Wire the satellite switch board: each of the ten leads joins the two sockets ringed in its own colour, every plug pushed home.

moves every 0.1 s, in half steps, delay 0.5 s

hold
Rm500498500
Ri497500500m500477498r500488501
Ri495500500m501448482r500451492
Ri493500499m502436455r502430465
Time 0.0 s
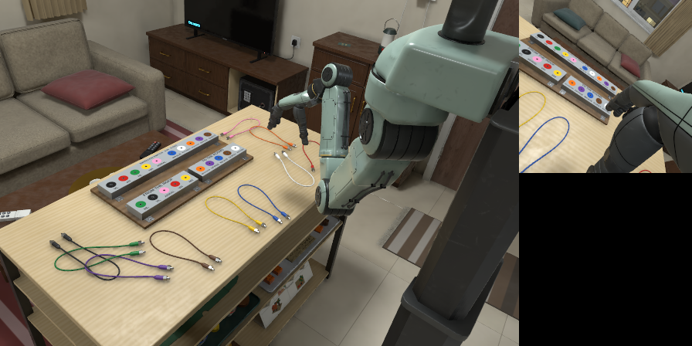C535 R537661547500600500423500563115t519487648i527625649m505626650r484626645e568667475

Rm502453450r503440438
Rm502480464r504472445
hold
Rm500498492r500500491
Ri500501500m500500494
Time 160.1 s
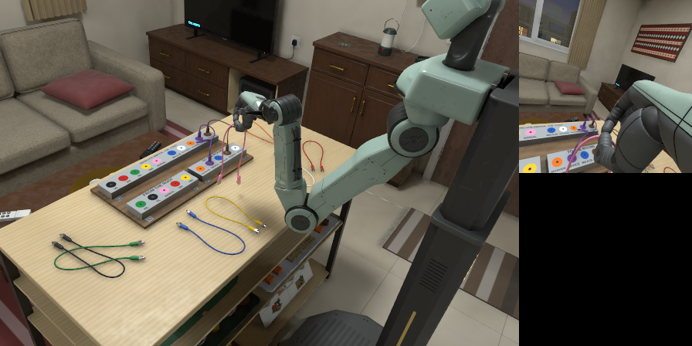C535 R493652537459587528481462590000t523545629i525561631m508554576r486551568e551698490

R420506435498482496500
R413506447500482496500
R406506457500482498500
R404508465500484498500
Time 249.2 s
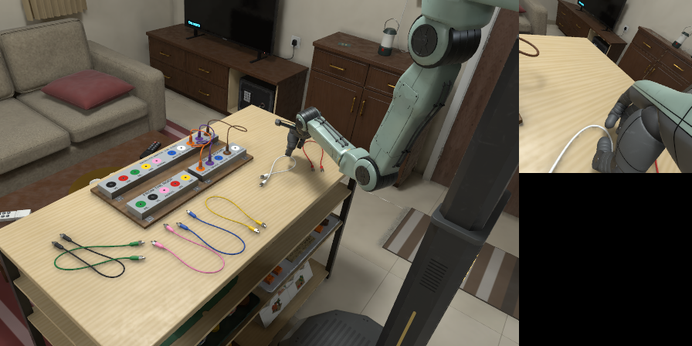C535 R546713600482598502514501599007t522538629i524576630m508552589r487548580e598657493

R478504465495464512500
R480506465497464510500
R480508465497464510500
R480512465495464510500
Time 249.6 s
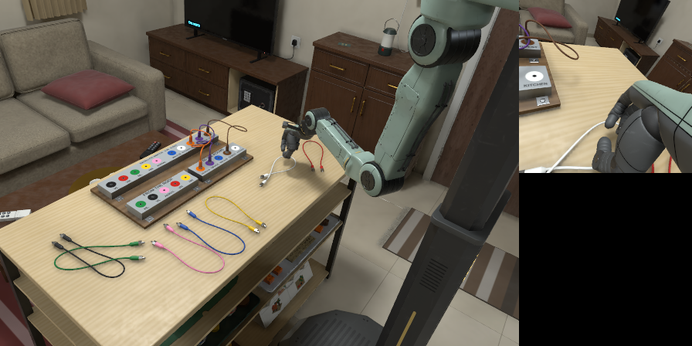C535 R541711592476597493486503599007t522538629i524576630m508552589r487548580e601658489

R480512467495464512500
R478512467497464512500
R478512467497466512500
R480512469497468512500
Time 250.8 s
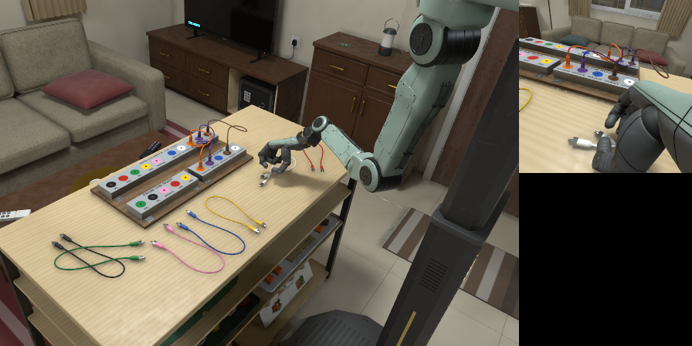C535 R527716569470589466421497562007t522538629i524576630m508552589r487548580e601657493

R484532469502494498500
R489528479
R495524490
R498522496
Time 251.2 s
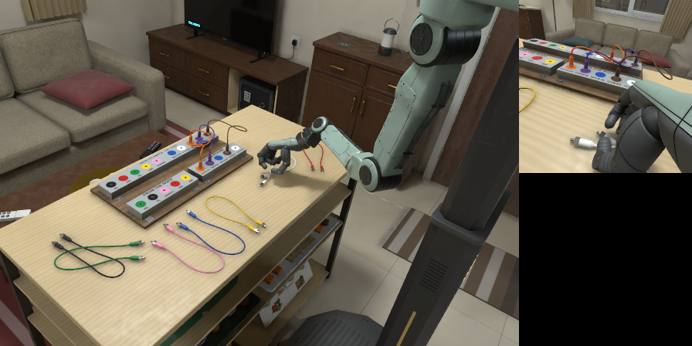C535 R527718568471589466420496560007t522538629i524576630m508552589r487548580e601657493

R500520498
hold
R502518494t500503500i500498500
Rt500506500i501495500
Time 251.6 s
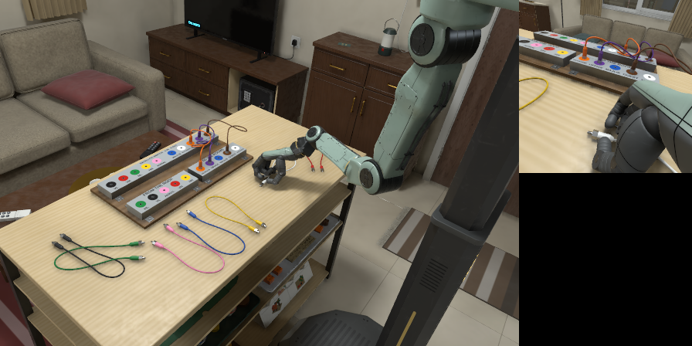C535 R523725561473590466418497557007t522538629i524576630m508552589r487548580e601658491

Rt500505500
Ri501495500
Rt500502500i500495500
Rt500497500i499500500
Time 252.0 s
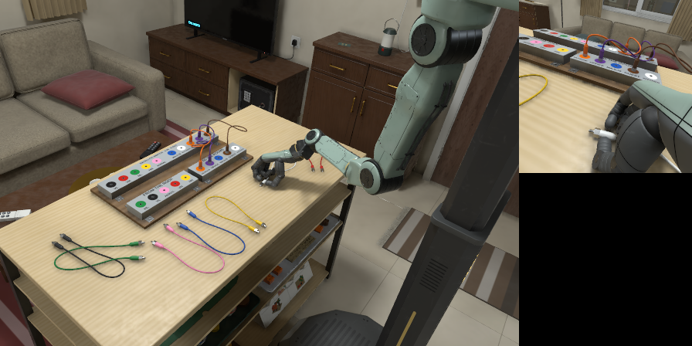C535 R523726562473591468418495557007t522538629i524576630m508552589r487548579e601657491

Rt500501498i500497498m500500499r500500499
Rt501506496i501494496m500500496r500500497
Rt501510495i502491495r500500497
R502508494m500500496r500500497
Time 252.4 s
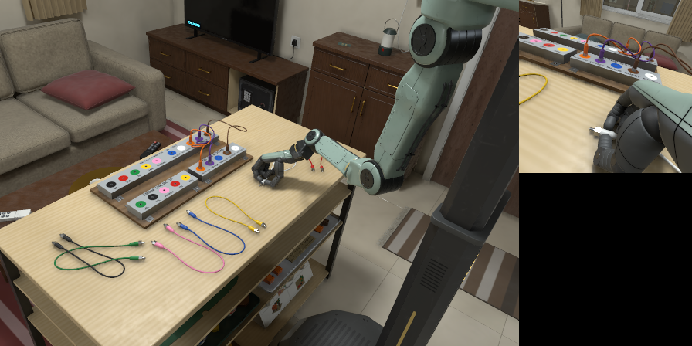C535 R523727562473591469418495557000t522543629i525571631m508552589r487548579e601658491

R502500494t501510496i502491496m500500496r500501497
R502490496m500500496r500501497
R502480498m500500496r500501497
R500472500t500506498i500493497m500500496r500501497
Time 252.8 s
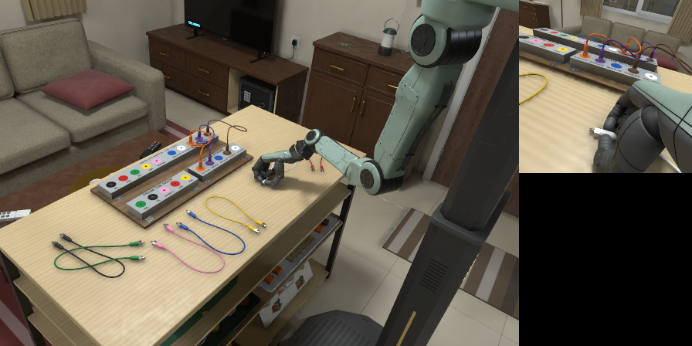C535 R523727562473591469418495557000t522543628i525568630m508552587r486548577e601658491

R500472500t500503499i500496498r500501497
R500482500m500501497r500501497
Rr500501497
Rm500501498r500501498
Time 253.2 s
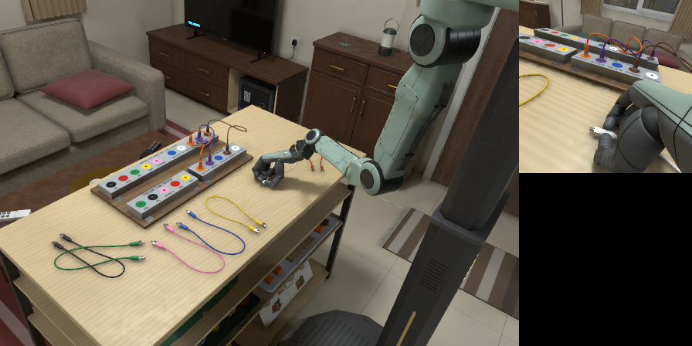C535 R523726561473590467418497557000t523544628i525568630m508553582r486549573e601658490

Rt500505498i501495498
R500498502
R498492506506494502500
R493486510512490505500
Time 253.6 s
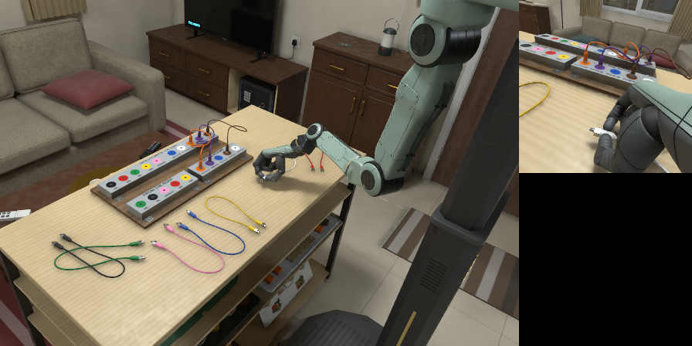C535 R523721561473590466418497557000t522543628i524568630m508553578r486551569e601658489

R491478514520486505500
R489470517526480507500
R487466519528478510500
R487468521528480510500i501494497
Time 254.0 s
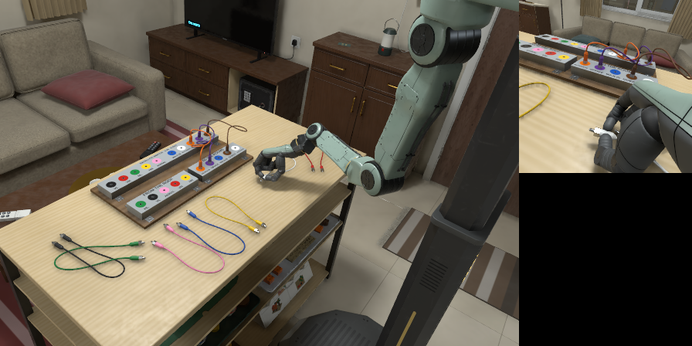C535 R523720561473590466418496557000t522543629i525568631m508554576r486552567e601658490

R487470521528480508500t501506497i501493496
R487472519528480508500t501505498i501494497
R487474519528480508500i501495497
R487474521530480508500t500506497i501494497
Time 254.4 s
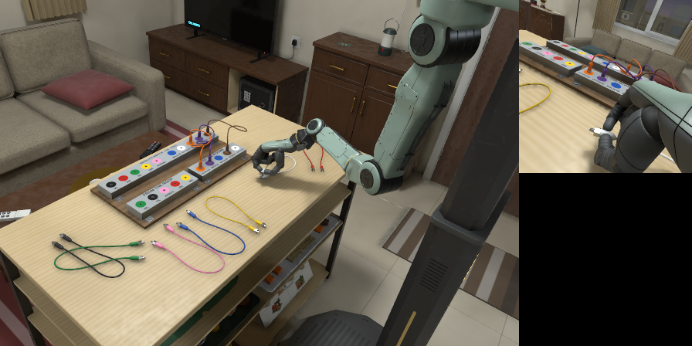C535 R521715565472593478412484544000t522543629i525568631m508554576r486552567e601658491

R487476521530480508500
R487480521528480508500
R487482521528480508500t501508497i502492496
R487484521528480508500t501509496i502491495
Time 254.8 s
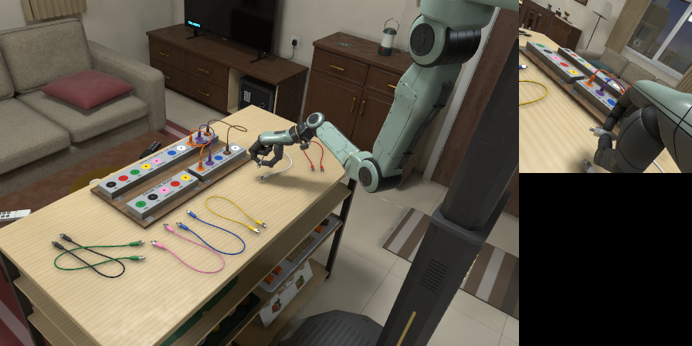C535 R518709570468595494408471525000t523543629i524568631m508554576r486552567e600657492

R487486521528480508500t501510495
R487488521530480508500t501511495i501489494
R487488521530480508500i502489494
R487490519528480506500t501509495i502490494
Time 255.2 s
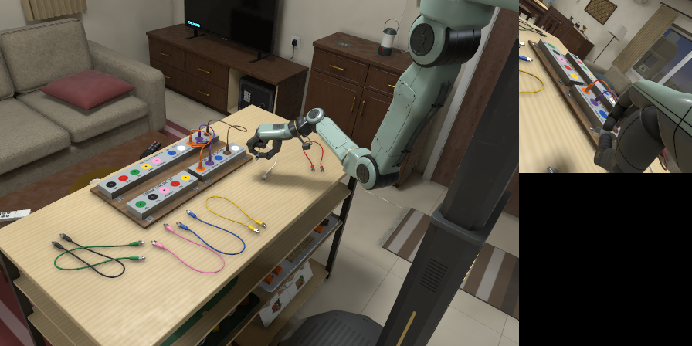C535 R515703576463592509407463503000t522543629i524568631m508554576r486552567e599657495

R487492519528480506500t501510495i502489494
R487494519530480508500t501507497i501492496
R489496519530480508500t500504498i501495497
R489496521530482508500t500505498i501494497
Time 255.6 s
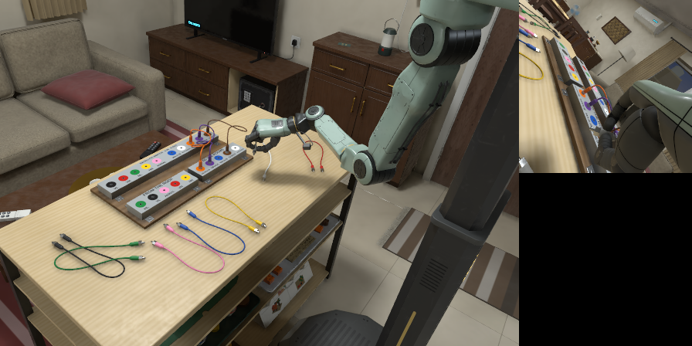C535 R511700581455586523411459480000t523544629i524568631m508554576r486552567e597656499

R489496521530482506500t500504498i501495497
R489498519530482506500
R487498519530480506500
R487500519530480508500
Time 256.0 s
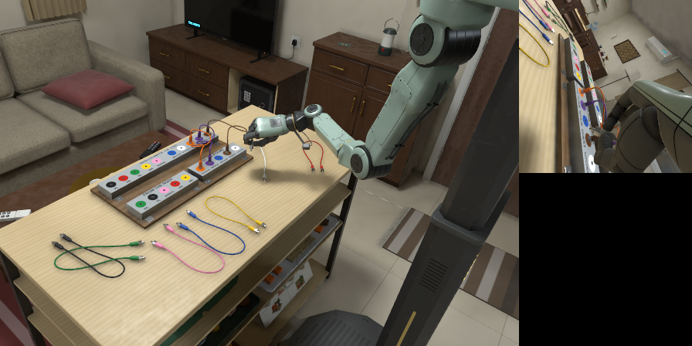C535 R508698586446577534418462458000t523544629i524568631m508554576r486552567e596655504

R487500521530482508500
R489504521530482506500
R487504521530482506500
R487502519528482506500
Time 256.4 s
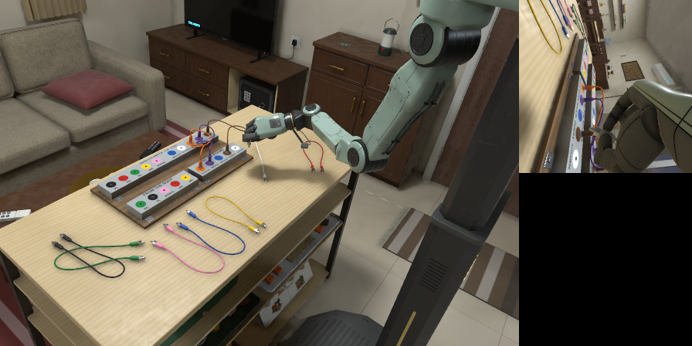C535 R505697591437566542427470439000t522543629i524568631m508554576r486552567e594653509

R491502516524486503500
R493502512518492503500
hold
R500500502502498500500
